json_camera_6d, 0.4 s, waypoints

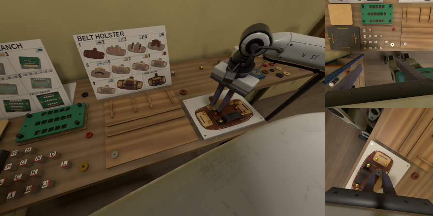R 228 -10 504, 0 61 79, -64 -61 47, 22. L -378 98 125, 0 62 79, 90 -34 26, 128. Base. Head -25 52. Camera 474, 0 -62 -79
{"right": {"position": [0.228, -0.010, 0.504], "rotation": [-0.766, 0.508, -0.394, -0.643, -0.606, 0.469], "gripper": 0.022}, "left": {"position": [-0.378, 0.098, 0.125], "rotation": [-0.430, -0.710, 0.557, 0.903, -0.340, 0.264], "gripper": 0.128}, "base": [0.000, 0.000, 0.000], "head": [-0.443, 0.906]}

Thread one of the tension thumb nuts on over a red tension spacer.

{"right": {"position": [0.237, 0.003, 0.511], "rotation": [-0.764, 0.507, -0.400, -0.645, -0.600, 0.473], "gripper": 0.000}, "left": {"position": [-0.378, 0.098, 0.126], "rotation": [-0.430, -0.711, 0.557, 0.903, -0.339, 0.265], "gripper": 0.128}, "base": [0.000, 0.000, 0.000], "head": [-0.441, 0.904]}
